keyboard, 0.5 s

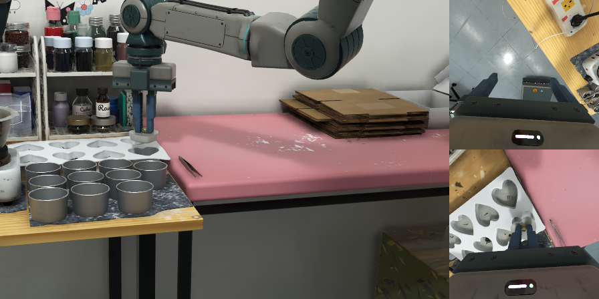R -141 305 1221, 0 100 0, 99 0 -13, 11. L -546 165 702, 0 100 0, 46 0 89, 110. Camera 365, 1 27 96, 100 -4 0

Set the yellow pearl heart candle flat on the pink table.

R> d43 w7 x3
